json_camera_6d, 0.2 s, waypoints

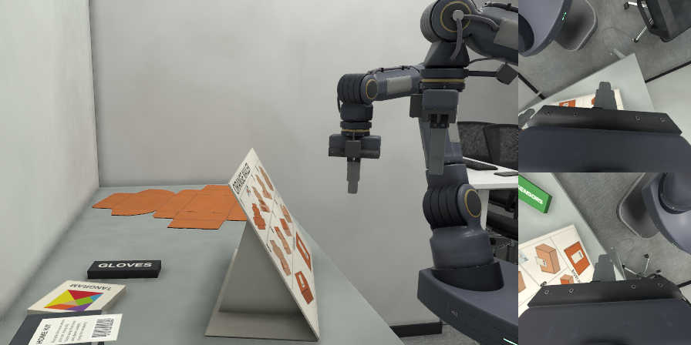R 215 35 1078, -1 98 18, 96 6 -29, 0. L 281 -10 747, -1 98 19, -40 17 -90, 0. Base. Camera 422, 1 -98 -19
{"right": {"position": [0.215, 0.035, 1.078], "rotation": [0.296, -0.171, 0.940, 0.955, 0.063, -0.289], "gripper": 0.000}, "left": {"position": [0.281, -0.010, 0.747], "rotation": [0.918, 0.080, -0.389, -0.397, 0.171, -0.902], "gripper": 0.000}, "base": [0.000, 0.000, 0.000]}

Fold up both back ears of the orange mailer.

{"right": {"position": [0.215, 0.035, 1.078], "rotation": [0.296, -0.172, 0.940, 0.955, 0.063, -0.289], "gripper": 0.000}, "left": {"position": [0.282, -0.009, 0.746], "rotation": [0.918, 0.080, -0.388, -0.397, 0.171, -0.902], "gripper": 0.000}, "base": [0.000, -0.001, -0.001]}
